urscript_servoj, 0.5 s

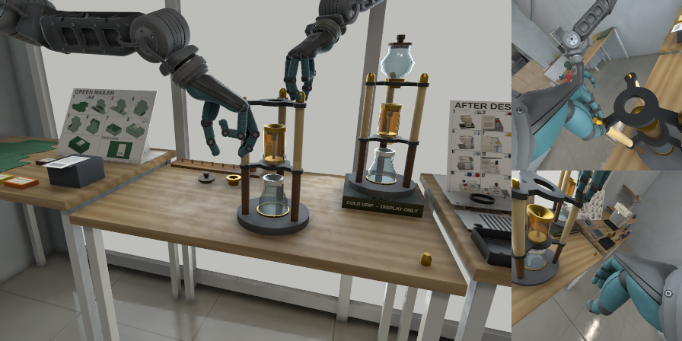R joints -9 29 -34 112 36 -54 -32, 323 -70 997, 0 0 -100, 42 91 0, 33, tips 15 23 124, 23 71 126, 6 71 126, -10 40 66. L joints 29 73 -84 135 38 -27 -5, 246 139 1084, 6 -5 -100, -25 96 -7, 13, tips 15 -31 125, 24 -58 125, 6 -61 126, -10 -43 56. Torso joints 660. Base. Camera 859 -290 1146, -84 44 -32, 46 89 1
servoj([-0.1624, 0.4983, -0.6011, 1.9468, 0.6281, -0.9402, -0.5580]) # right
rq_move(166) # right
set_thumb([0.015, 0.023, 0.124]) # right
set_index([0.023, 0.071, 0.126]) # right
set_middle([0.006, 0.071, 0.126]) # right
set_ring([-0.010, 0.040, 0.066]) # right
servoj([0.5083, 1.2700, -1.4667, 2.3501, 0.6670, -0.4737, -0.0811]) # left
rq_move(219) # left
set_thumb([0.015, -0.031, 0.125]) # left
set_index([0.024, -0.058, 0.125]) # left
set_middle([0.006, -0.061, 0.126]) # left
set_ring([-0.010, -0.043, 0.056]) # left
set_torso([0.660])
set_base([0.000, 0.000, 0.0000])

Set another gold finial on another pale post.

set_thumb([0.015, 0.022, 0.125]) # right
set_ring([-0.010, 0.041, 0.065]) # right
servoj([0.5130, 1.2727, -1.4714, 2.3440, 0.6849, -0.4613, -0.0949]) # left
rq_move(181) # left
set_thumb([0.015, -0.022, 0.124]) # left
set_index([0.024, -0.068, 0.125]) # left
set_middle([0.006, -0.070, 0.125]) # left
set_ring([-0.010, -0.042, 0.058]) # left
set_base([0.000, 0.000, -0.0001])
